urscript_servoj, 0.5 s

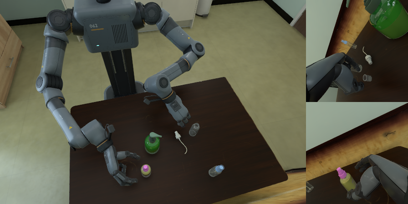R joints 49 30 -37 65 -128 27 -110, 754 17 61, 28 82 -50, 94 -33 0, 70, tips 17 3 124, 27 89 125, 6 90 125, -13 41 67. L joints 37 53 -45 116 15 -103 60, 579 265 51, -3 41 -91, -95 -29 -10, 19, tips 17 -22 123, 26 -71 125, 6 -44 75, -13 -40 66. Torso joints 556. Camera 900 50 766, -52 12 -84, 21 98 1
servoj([0.8626, 0.5201, -0.6530, 1.1373, -2.2307, 0.4792, -1.9239]) # right
rq_move(70) # right
set_thumb([0.017, 0.003, 0.124]) # right
set_index([0.027, 0.089, 0.125]) # right
set_middle([0.006, 0.090, 0.125]) # right
set_ring([-0.013, 0.041, 0.067]) # right
servoj([0.6437, 0.9172, -0.7927, 2.0159, 0.2652, -1.7935, 1.0473]) # left
rq_move(204) # left
set_thumb([0.017, -0.022, 0.123]) # left
set_index([0.026, -0.071, 0.125]) # left
set_middle([0.006, -0.044, 0.075]) # left
set_ring([-0.013, -0.040, 0.066]) # left
set_torso([0.556])

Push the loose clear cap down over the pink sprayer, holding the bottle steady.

set_thumb([0.017, 0.004, 0.123]) # right
set_index([0.027, 0.090, 0.125]) # right
set_ring([-0.013, 0.041, 0.066]) # right
servoj([0.6158, 0.9073, -0.8178, 1.9951, 0.2308, -1.7580, 1.0667]) # left
set_middle([0.006, -0.044, 0.074]) # left
